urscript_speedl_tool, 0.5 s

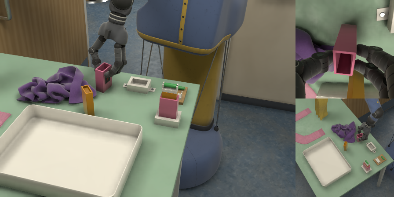R -144 718 1144, -27 93 -24, 87 12 -48, 29, tips 0 -26 176, 15 26 178, -15 25 178. Camera 803, 1 60 80, 100 -2 0

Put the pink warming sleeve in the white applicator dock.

speedl(in_tool([-0.011, -0.003, -0.034, -0.08, 0.04, -0.27]), a=5)
rq_move(231)
set_thumb([0.000, 0.000, 0.000])
set_index([0.000, 0.000, 0.000])
set_middle([0.000, 0.000, 0.000])
